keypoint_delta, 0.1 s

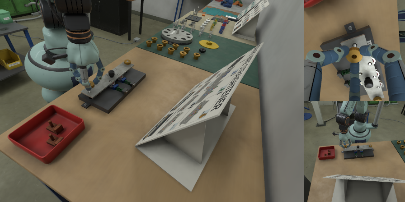R -173 339 421, 0 100 0, -21 0 98, 24, tips 0 -19 146, 16 9 146, -19 12 146. Base. Camera 423, 8 68 73, 99 -12 0

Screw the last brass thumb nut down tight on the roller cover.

R500501501497500515503500485t500512495i485493493m514491493 B500500500
